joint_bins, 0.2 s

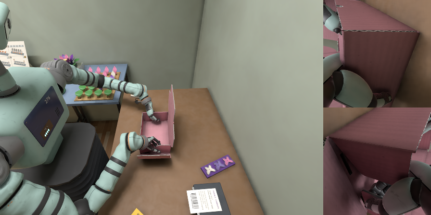R joints 33 12 -45 100 29 -80 -11, 486 12 27, 62 -28 -73, 24 96 -16, 0, tips 12 32 104, 17 44 105, 3 44 105. L joints 18 49 -22 103 89 -55 -69, 491 235 25, 61 0 -79, 1 100 0, 7, tips 14 -29 104, 17 -47 103, 3 -50 103. Torso joints 273. Base. Camera 477 -419 725, 4 73 -68, 100 -7 -1

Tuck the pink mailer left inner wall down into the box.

128 128 128 128 128 128 128 0 128 128 128 128 128 128 128 128 128 125 126 130 129 126 134 120 0 128 128 128 128 128 128 128 128 128 128 128 128 128
